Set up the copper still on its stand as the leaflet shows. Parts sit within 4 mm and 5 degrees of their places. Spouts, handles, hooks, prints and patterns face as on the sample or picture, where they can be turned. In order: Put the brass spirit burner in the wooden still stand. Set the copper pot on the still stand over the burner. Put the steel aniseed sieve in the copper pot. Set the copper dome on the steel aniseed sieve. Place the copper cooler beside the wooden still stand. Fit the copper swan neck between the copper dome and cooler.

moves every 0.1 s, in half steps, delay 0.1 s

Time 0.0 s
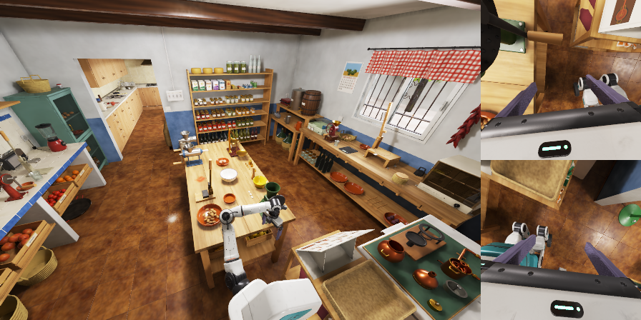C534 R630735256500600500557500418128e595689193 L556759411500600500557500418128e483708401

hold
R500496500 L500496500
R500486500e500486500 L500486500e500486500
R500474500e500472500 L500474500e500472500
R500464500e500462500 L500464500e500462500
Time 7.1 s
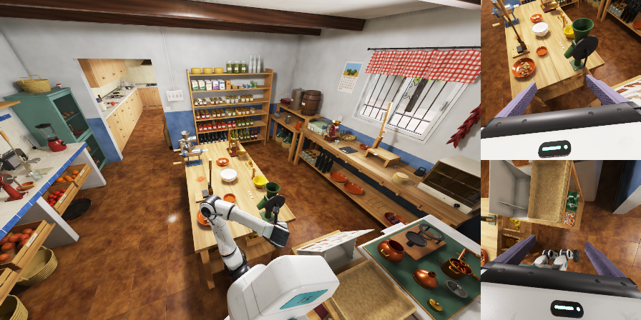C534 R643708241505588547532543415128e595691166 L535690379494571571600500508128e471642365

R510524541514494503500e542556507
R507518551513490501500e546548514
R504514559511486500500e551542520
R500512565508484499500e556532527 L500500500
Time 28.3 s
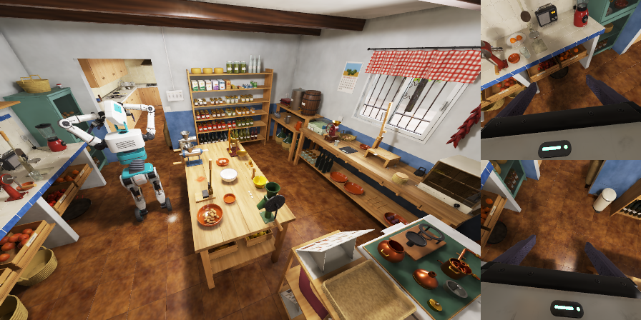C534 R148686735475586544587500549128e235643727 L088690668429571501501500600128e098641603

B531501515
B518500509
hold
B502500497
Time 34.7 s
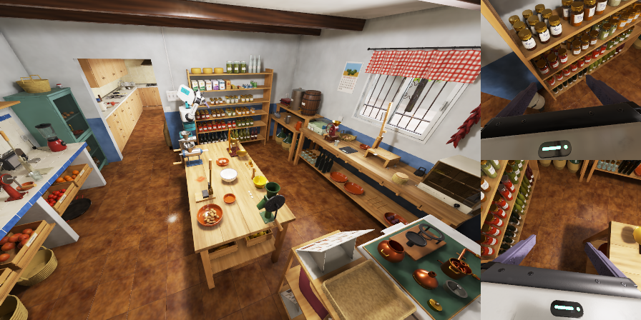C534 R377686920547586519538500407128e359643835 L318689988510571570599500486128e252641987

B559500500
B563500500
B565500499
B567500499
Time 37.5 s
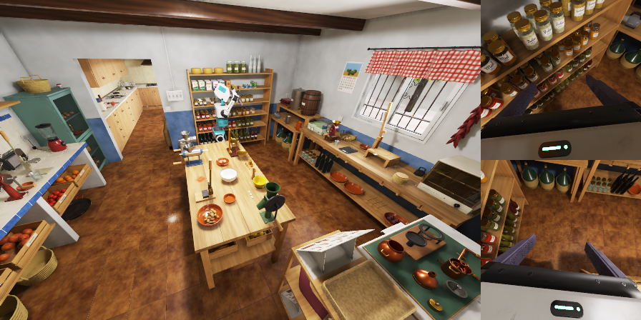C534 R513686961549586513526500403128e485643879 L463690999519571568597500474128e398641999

B559497449
B563497446
L504500499 B565497444
R501500497 B567496442
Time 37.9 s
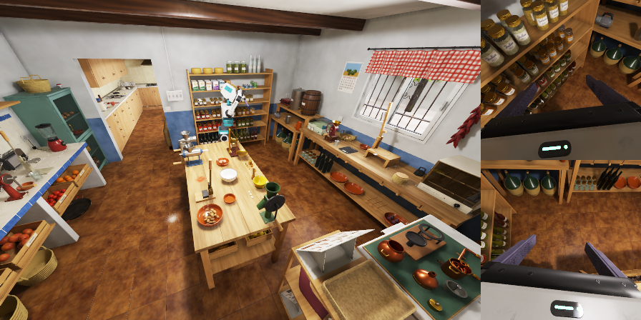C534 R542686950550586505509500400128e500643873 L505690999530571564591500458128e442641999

B567496442
B565496444
B562497446
B558497450
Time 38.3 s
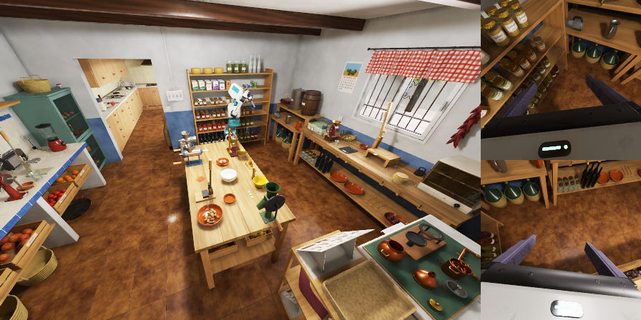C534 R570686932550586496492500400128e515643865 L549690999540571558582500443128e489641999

B553498454
R498500501 B547498459
B539499466
L496498501 B531499473
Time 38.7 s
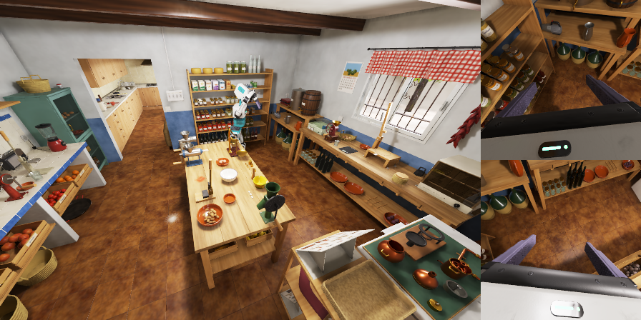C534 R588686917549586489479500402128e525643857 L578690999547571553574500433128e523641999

B523499480
L496500501 B514500488
L496500501
R497498503
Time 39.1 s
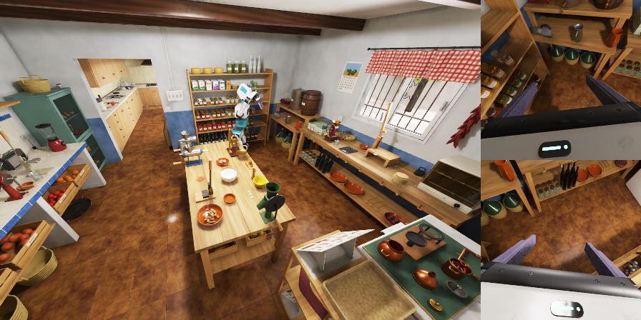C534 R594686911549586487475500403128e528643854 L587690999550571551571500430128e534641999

hold
hold
hold
hold
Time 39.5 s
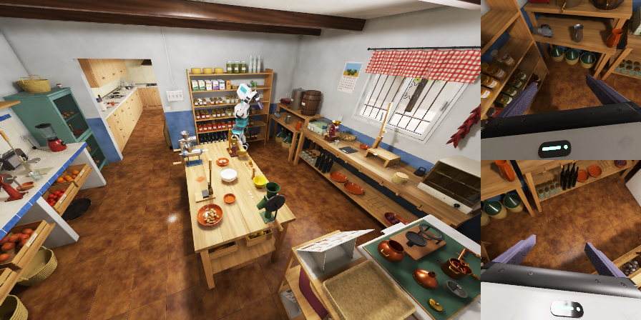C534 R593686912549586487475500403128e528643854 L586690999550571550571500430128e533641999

hold
hold
B504500496
B512500489
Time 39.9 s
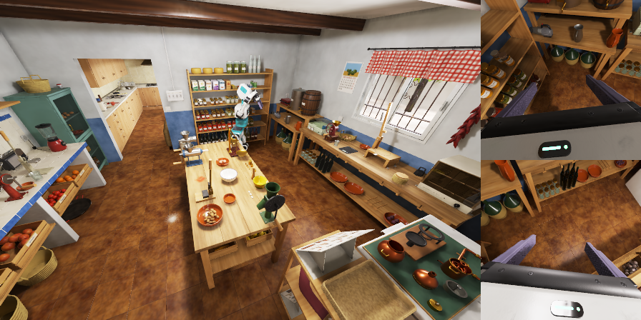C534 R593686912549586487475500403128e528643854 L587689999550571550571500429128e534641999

B520500482
B527499476
B534499470
L501500497 B541499463
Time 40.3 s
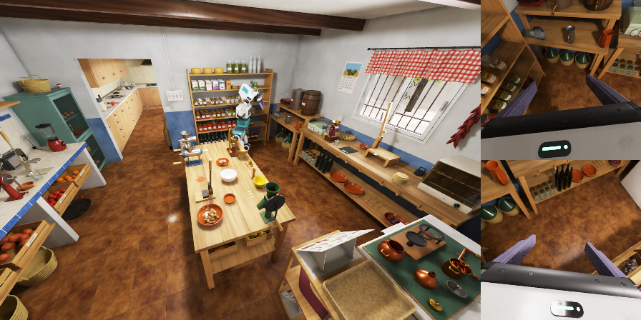C534 R601686902548586483468500405128e532643849 L602690992554571546566500424128e552641999

B547498458
R503502497 B552498453
B557497449
R499500498 B561497445
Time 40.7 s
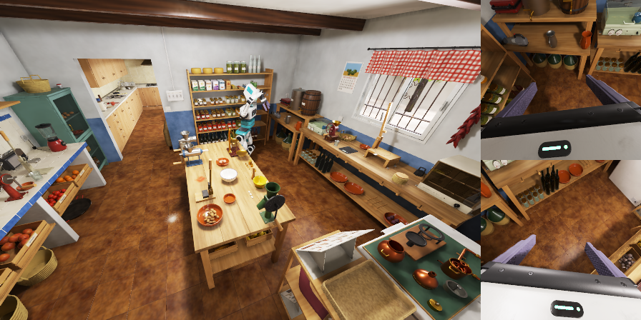C534 R616686880545586477454500411128e540643838 L629690969560571538554500416128e586641999

B564496442
L501500497 B567496440
B568496438
B569496437
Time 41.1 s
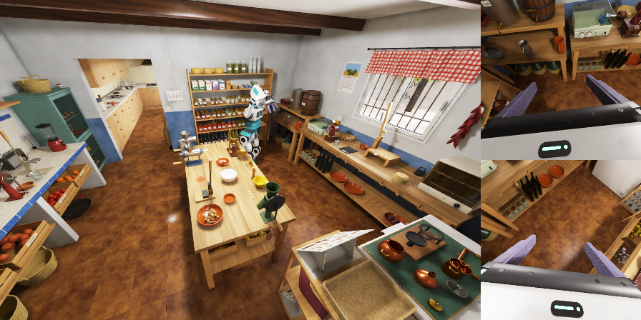C534 R630686850540586469439500421128e547643823 L660690935566571527537500407128e626641991

B569496438
B568496439
B566496440
B563497443
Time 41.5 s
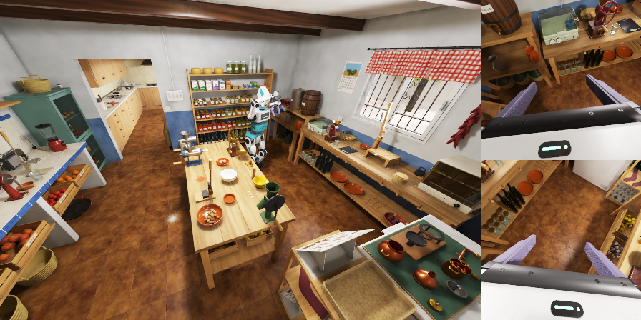C534 R638686816533586462425500434128e551643806 L683690894569571514519500402128e661641956

B559497446
B555497450
B550498455
B545499460
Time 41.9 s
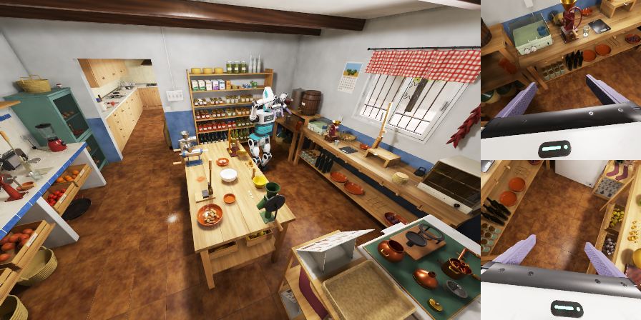C534 R640686788527586457415500447128e553643792 L697690858571571503503500400128e684641922

B539499465
B532499471
B524499477
L500498504 B517500484
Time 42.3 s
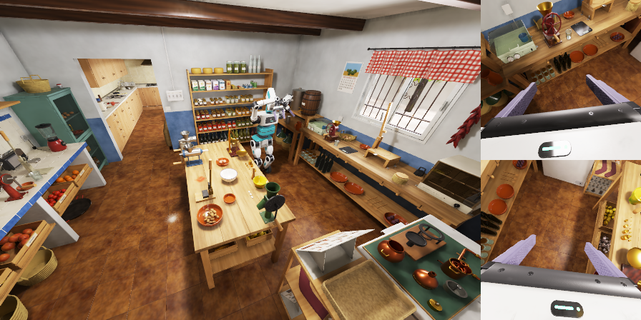C534 R638686772522586455411500455128e552643783 L702690835571571496494500400128e696641901

R501498504 B510500491
L500500504
B503500500
B507500501
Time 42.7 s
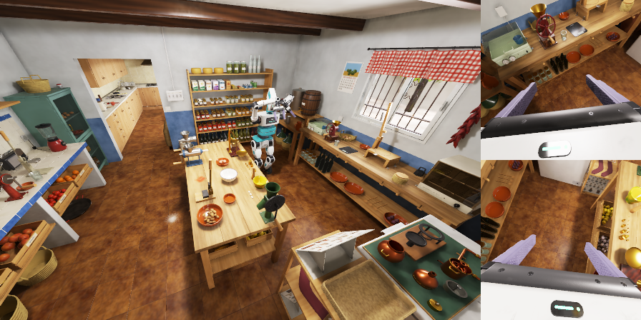C534 R638686769522586454410500457128e553643781 L702689832571571495492500400128e698641897

B512500500
B517500500
B522500500
B526500500
